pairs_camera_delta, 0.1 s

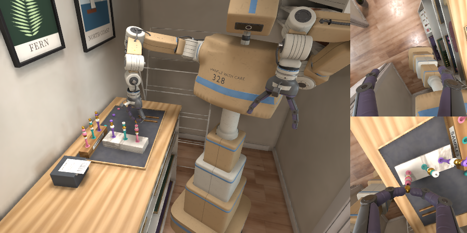R -199 24 1100, -3 84 54, -79 -35 50, 7, tips 0 -14 130, 0 10 131. L 326 3 731, -4 84 54, -82 -34 46, 126, tips 0 75 146, 0 -74 147. Base. Camera 806, 4 -84 -54

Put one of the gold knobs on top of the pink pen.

R: position x=-1 y=+4 z=+3 grip=-7 thumb thumb_x=+0 thumb_y=+3 thumb_z=-2 index index_x=+0 index_y=-5 index_z=-2 | L: position x=+0 y=+0 z=+0 rotation rx=+0.1 ry=+0.0 rz=+0.0 | base forward=+0 left=+0 turn_left=+0.0
